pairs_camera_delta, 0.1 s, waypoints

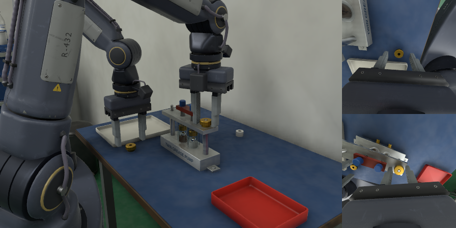R 79 13 719, 3 94 33, 85 15 -51, 36. L -108 65 837, 2 95 33, -84 20 -51, 60. Base. Camera 367, -3 -94 -33

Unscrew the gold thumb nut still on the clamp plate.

R: position x=+1 y=-1 z=+0 rotation rx=+1.2 ry=+40.0 rz=+13.9 grip=+1 | L: position x=-1 y=+0 z=+1 rotation rx=+0.0 ry=+0.0 rz=-0.1 | base forward=+0 left=+0 turn_left=+0.0
